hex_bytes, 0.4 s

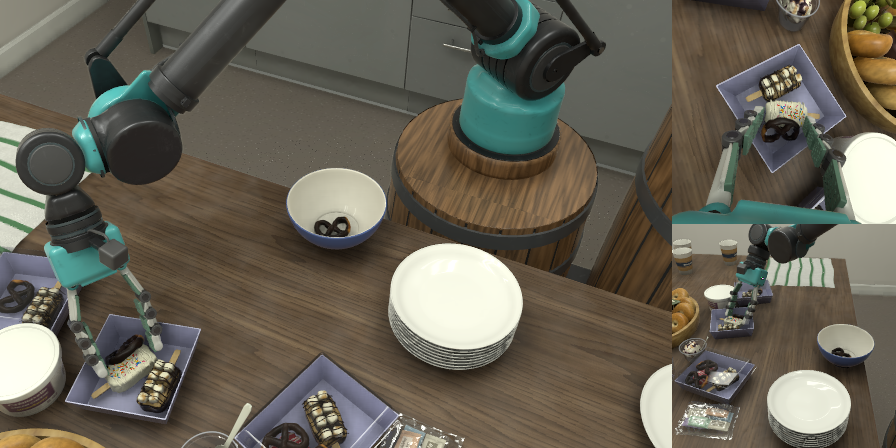R -268 725 455, 24 86 -45, -82 -7 -57, 60. Camera 759, 0 73 68, 100 0 0

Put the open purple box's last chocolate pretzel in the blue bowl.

7F87FA805800800800921
